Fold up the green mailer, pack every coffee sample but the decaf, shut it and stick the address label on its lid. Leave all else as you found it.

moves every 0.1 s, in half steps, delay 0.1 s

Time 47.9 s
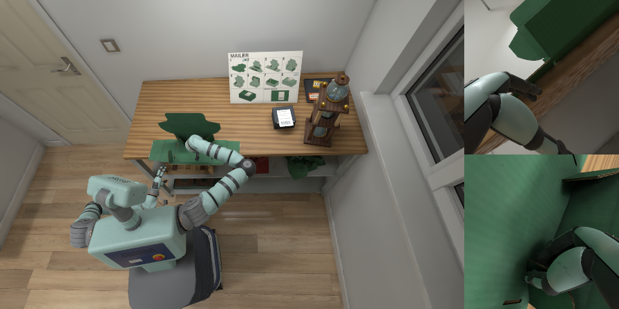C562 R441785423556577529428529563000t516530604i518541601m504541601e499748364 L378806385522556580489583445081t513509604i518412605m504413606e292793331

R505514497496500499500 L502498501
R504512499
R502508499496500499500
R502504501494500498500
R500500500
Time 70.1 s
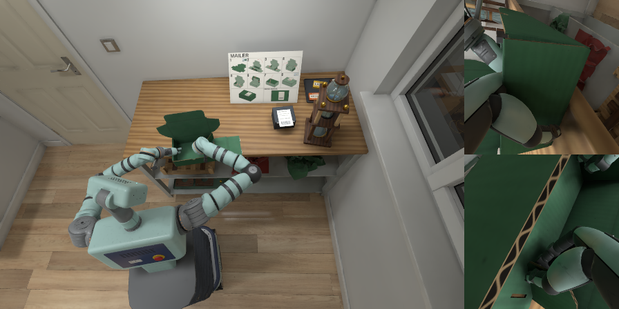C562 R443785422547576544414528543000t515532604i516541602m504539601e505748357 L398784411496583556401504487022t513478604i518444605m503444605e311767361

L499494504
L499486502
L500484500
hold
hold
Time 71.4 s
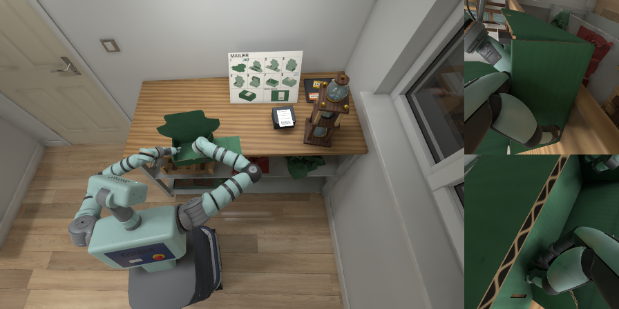C562 R443785422547576544414528543000t515532604i516540601m504539601e505748357 L397781412495580560401503488023t513479604i518444605m504443605e311766361

L513414491466502501500t500506500i500493500m500493500
L523422492463502500500t500512500i500487500m500488500
L531446494466500497500t500512500i500488500m500488500
L541470501471500494500
L546492506475500493500m500496500
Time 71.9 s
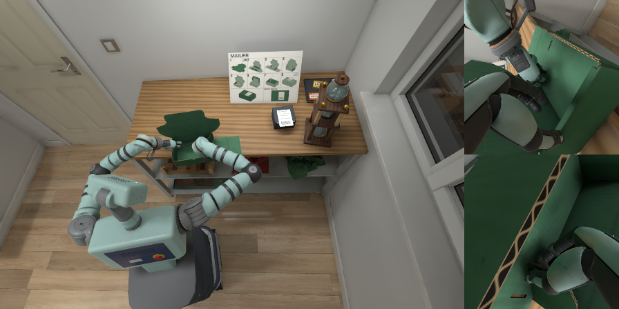C562 R443785422547576544414528543000t515532604i516540601m504539601e505748357 L402766409496592538401501488042t513488604i518433606m504433605e317750368

L540514507483500495500t500502500
L531536506490500497500
L524572504
L518594503
L510574501
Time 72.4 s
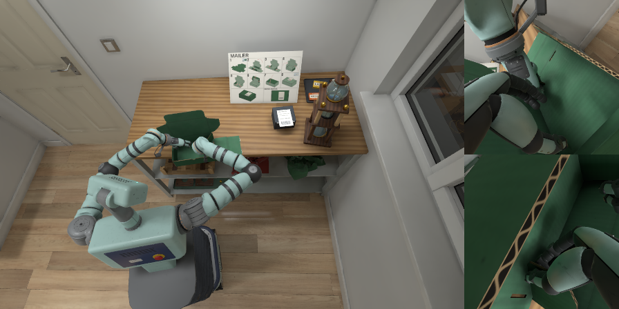C562 R443785422547576544414528543000t515532604i516541601m504539601e505748357 L412774411500597524401503488050t513492604i518430605m503429605e327752368

L504540501
L500524500
L501520498
L500520500
hold
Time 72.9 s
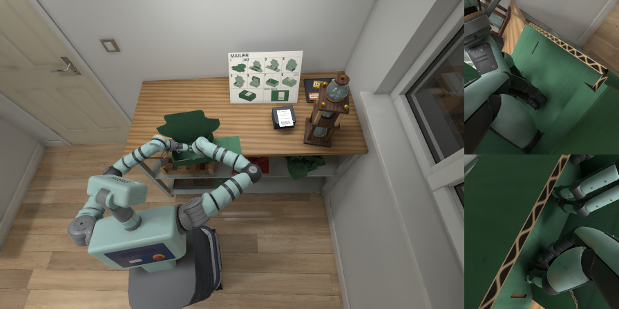C562 R443785422547576544414528543000t515532604i516541602m504539601e505748357 L413785410500597525401503488050t511492604i517430605m503429605e328759366

hold
R504510499491498518500t501522491i500491496m500498499 Lt503499501
R503498503484498535500t500501500i500499500m500500501 Lt504499501i502499500
R502486507485496539500t500499500i500501500m500501500
R500476508488494538500t501499500i501501500m500502500 Lt505498500
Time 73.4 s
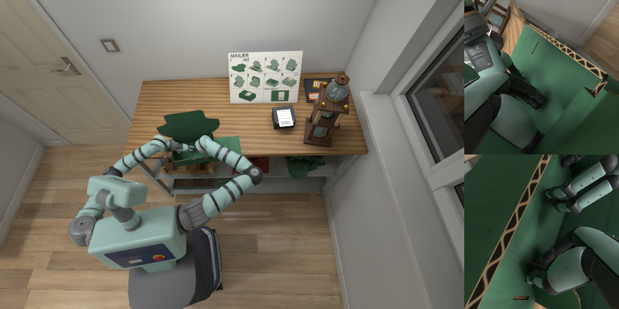C562 R443785422537584540411519541000t514531604i515541602m504540601e507749354 L413785410499597525401503488051t510493604i517431605m503429605e328759366

R496476507492486529500t500499499i500502499m500503499
R491482504495476519500t500502499i501500499m500500499 Lt505497501i502497501
R487488503497466510500t499495499i500507501m500507501 Li502497501
R486490505499460504500t499496499i500508502m500507502 Lt505497501i502497501
R484490506500458500500t498490500i501516503m500514504
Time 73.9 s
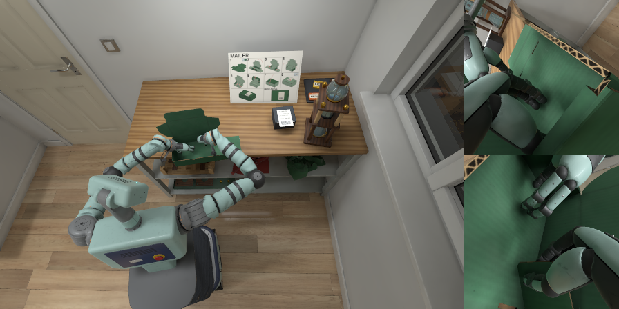C562 R441781423509593537403500523004t515527604i516545602m504542601e508751351 L413785411499597525401502488051t511493604i517431605m503429605e328759366

R484492506498456499500t497495500i502509502m500508503 Lt506497500i502496500
R484494506498456499500t497491500i502510501m500511502 Lt506496500
R485494508500458500500t497496500i501503501m500505501
R487494511500458500500t498492499i500506500m500508500
R489496511500462500500i500503500m500505500
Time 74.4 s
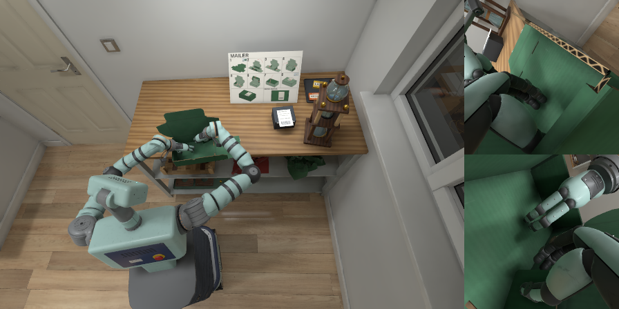C562 R436779425493593537402500482030t513516604i518560605m504558605e503751358 L413785411499597525401502488051t512493604i518430605m503429605e328759366

R492498508500476500500t498496500
R498498501500496500500t497496500i500503500m500504500 Lt506496501
R505492489501522498500t495491500i500508500m500509500
R515480477500544500500t496489499i500509500m500510500 Lt507496501i502496501
R522466466494550507500t497490499
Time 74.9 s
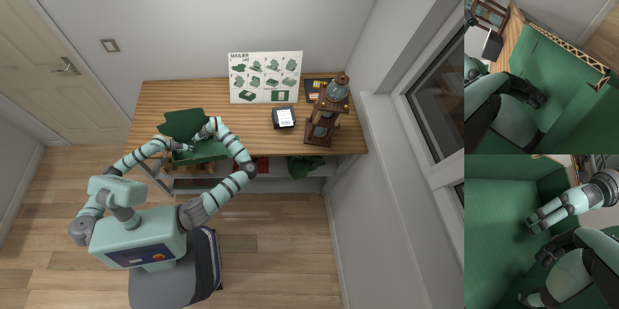C562 R435778425490593535404500471044t512509604i518565605m504565605e502750361 L413785411499597525401502488050t512492604i518430605m503429605e328759366

R528454464486548515500t499495500i500504500
R534450466480544519500t501503501
R538454467480540521500t502505501 Lt504497500i501497500m500501500
R547468465479538523500t502505501 Lt502490499i500504499m500503500
R556482461477538523500e532494428 Lt502482498i500510499m500506500
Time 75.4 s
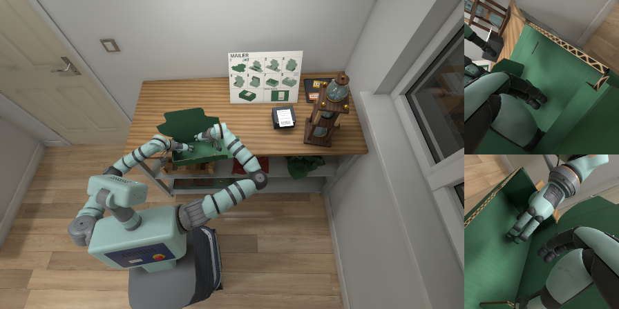C562 R443766415491596527402487516057t511503604i518573605m504573605e512744346 L413785411499597525401502488050t512492605i518430606m503430605e328759366

R562490455477540525500t501502500e530514419 Lt502480497i500512498m500506499
R566494454476540527500e525532418 Lt502485499i500509500m500502500
R564498455477538523500e517540424 Lt503494500i501506500m500499500
R557500459480534519500e511538430 Lt503501500i501503500m500497500
R535514470486524513500e503536451 Lt503504501i501501500m500497500
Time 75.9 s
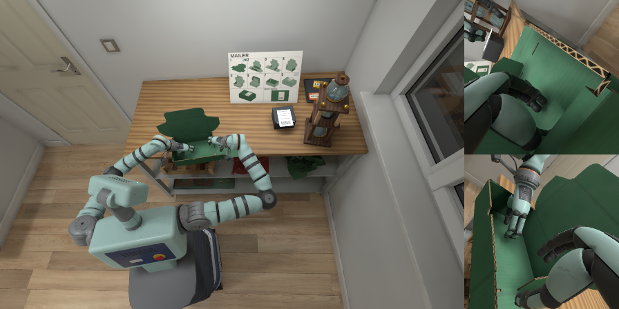C562 R460763403475596513421473554054t513506604i518573605m504573605e520748324 L414785411500597525401503488036t510482604i517432605m504435605e328760366

R517528482492512506500 Lt503506501i501500500m500497500
R504552495 Lt503507501
R497568503
R496546505 Lt503508501i501499500
hold
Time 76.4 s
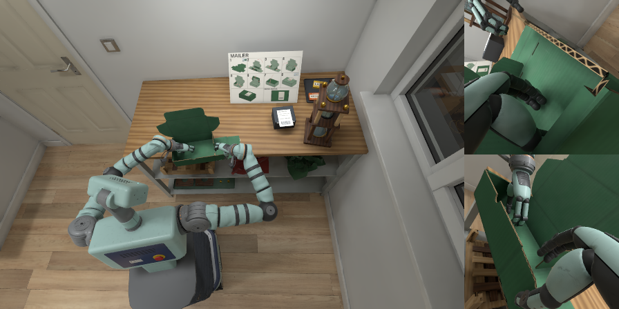C562 R465773399470595510429471565054t513506604i518573605m504573605e520757315 L414785411500597525401504488038t510482603i517432605m503431605e328759366

Li501498501
Lt503508502m500499501
R498498506
R489496532 Lt503509501m500499500
R478496556
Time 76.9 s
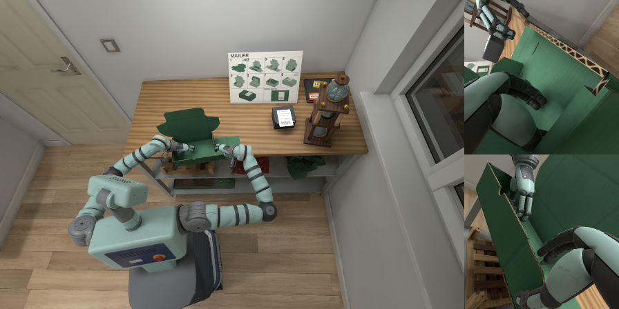C562 R465775399470595509429472565054t513506604i518573605m504573605e520758316 L414785411501597525401504488038t510482603i517432605m503430605e328759366

R467496559498500499500
R455498550497500497500
R445504535497500495500
R437508518494500492500
R435516501491500487500
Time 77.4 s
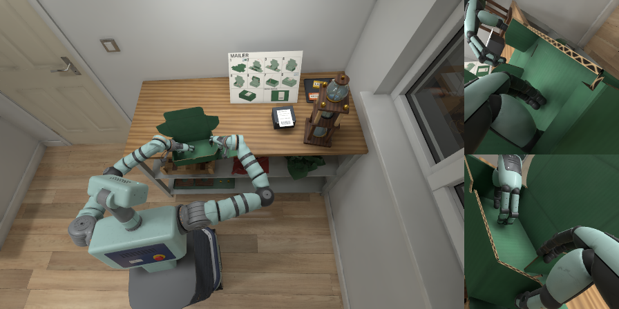C562 R455775412472596507428475565055t512505604i519572605m504572605e517753332 L414785411501597525401504488041t510484603i516432605m503430605e328760366

R438518485491498487500t501502500
R445516466491498489500t502503501
R454512456492498492500
R473506470
R494500492
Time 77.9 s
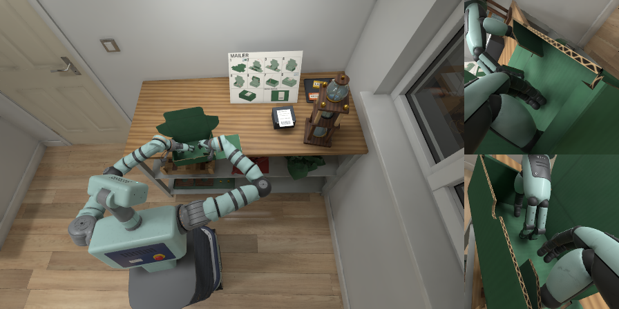C562 R440780407483599498425488565053t512507605i518573605m504573605e515748340 L414785411501597525401504488041t510484603i516432605m503430605e328759366

R523490523503502505500
R547480542506502508500t501499500
R556472536508502508500
R558464522506502508500t500498499
R557442505e510486480
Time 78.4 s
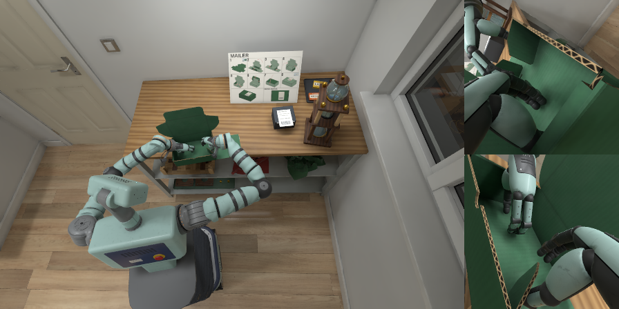C562 R447777412478598502427482566053t513508605i518573605m504573605e516749338 L414785411501597525401504488041t510484603i516432605m503430605e328760366

R555426488506500502500t499495499i500503500m500503500
R566442472519500507500t499490500i500509500m500509500
R578468459530502512500
R568492448536504514500
R547510442536504514500
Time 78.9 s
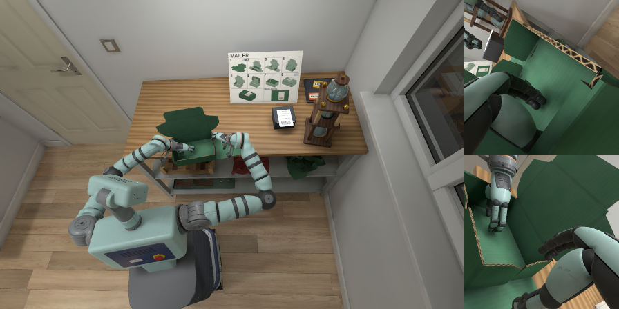C562 R465762408471594516429468563068t512499604i518580605m504580605e520752324 L414785411501597525401504488041t510484603i516432605m503430605e328760366

R530526429541504515500
R521538416547506519500
R515542421545506518500e415622388
R509546436541504515500e405602414
R504558462539502515500e404588443
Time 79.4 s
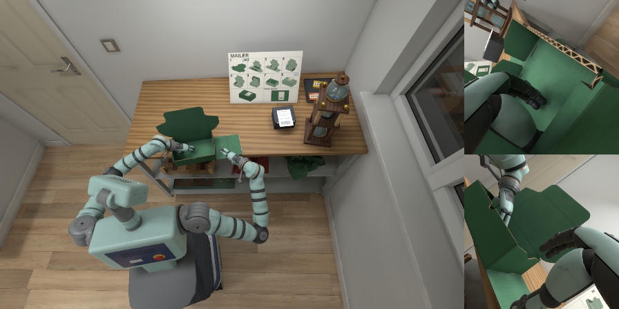C562 R474769390459575553440435546072t512497604i518582605m504582605e507783293 L414785411501597525401504488041t510484603i516432605m503430605e328760366

R502570484539502517500e402580471
R502588501543502518500e398576495
R503606511549504518500e400568518
R501612519551506518500e413556538
R499606518547506517500e439540550
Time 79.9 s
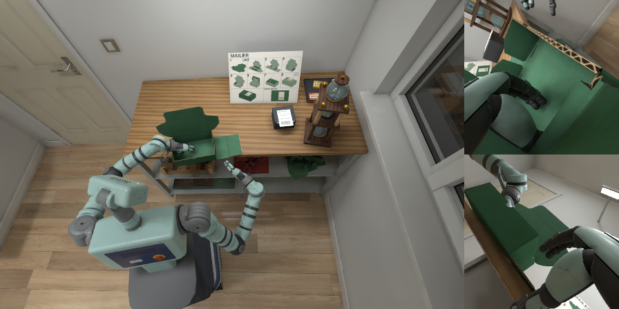C562 R476790386451539578454412515072t512497604i518582605m504582605e479805286 L414785411501597525401504488041t510484603i516432605m503430605e328760366

R497564512528504510500
R499520504
hold
hold
R488498522504512499500e489504501
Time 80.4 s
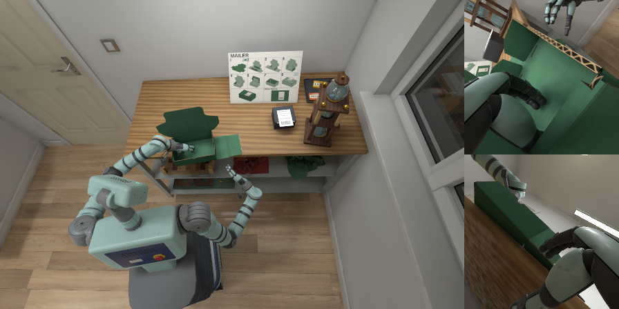C562 R476804389451515586463407495072t512497604i518582605m504582605e471810293 L414785411501597525401504488041t510484603i516432605m503430605e328760366

R476498543510526501500e476508506
R470498548510530501500e467512508
R476492543508528502500e468510510
R500472529497520510500e499500498
R525452513488506515500e540486484
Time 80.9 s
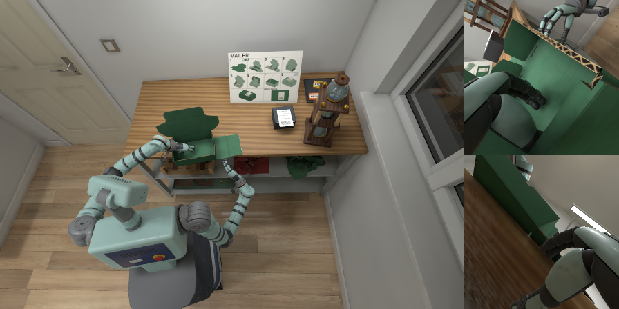C562 R471803399470508595463407496072t512497604i518582605m504582605e465812295 L414785411501597525401504488041t510484603i516432605m503430605e328760366

R528444505483494510500e562478486
R518440509484488500500
R508436508484482491500m499503500
R499434504484478489500m499503500
R490438499492476492500m499504500
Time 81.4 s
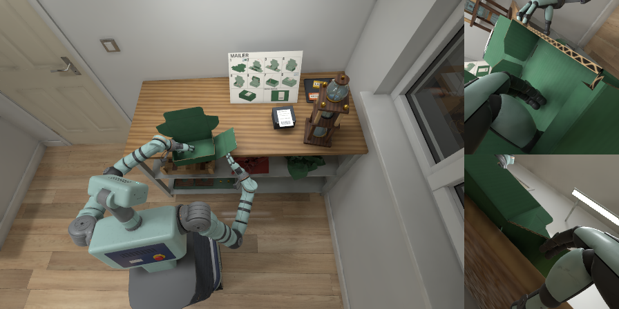C562 R476789402464521591466406508071t512497604i518582605m504580605e481805292 L414785411501597525401504488041t510484603i516432605m503430605e328760366

R484446500502474494500m499503500
R479458507510472494500m500501500
R475466514512470495500i500503500m500499500
R467468516504468493500
R456470517495468488500t496508501i500504499
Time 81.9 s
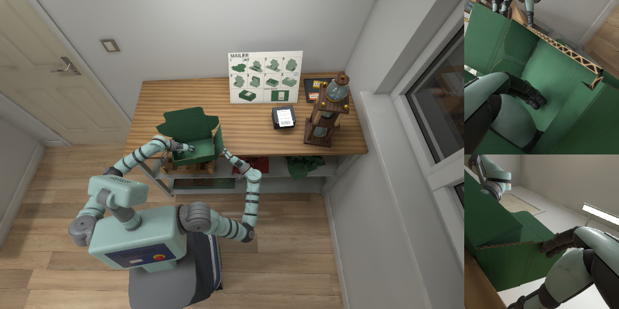C562 R472776402444523579459409498078t516490603i517580606m503583605e495798300 L414785411501597525401504488041t510484603i516432605m503430605e328760366

R452472516490468485500i501503499
R454476510488470484500t499502500
R459484507488474482500e531462548
R461490508487476478500t500499500e529458547
R460494510486474474500e528450551
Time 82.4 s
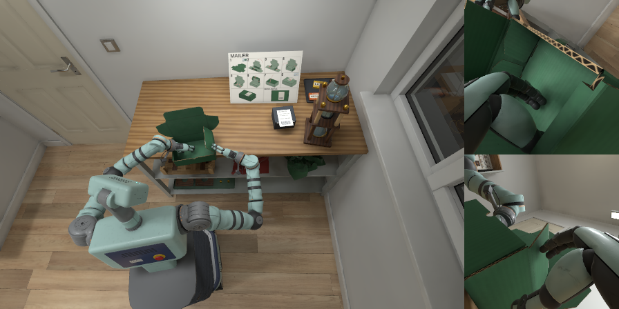C562 R460771405428538558448415492072t512498604i517582605m503582605e506787313 L414785411501597525401504488041t510484603i516432605m503430605e328760366

R462498510486476474500
R470508511487480472500
R478516513488484468500
R481518516489486466500i501499501
R484518514491486466500t500503500i500497501m500497500
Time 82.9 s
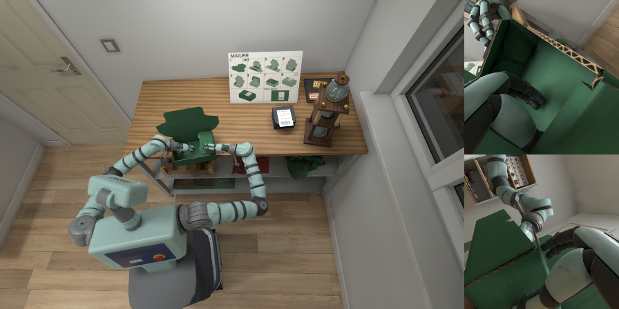C562 R451773407432563537430430489074t512497604i518584604m503582605e512773327 L414785411501597525401504488041t510484603i516432605m503430605e328760366

R488514513493490471500t500507501i500493501m500498500
R491510512495494474500t500509501i499492501m500498500
R495508511496498476500t500508501i499492501m500498500
R497504510499498481500
R498502506501500490500t500505500m500498500
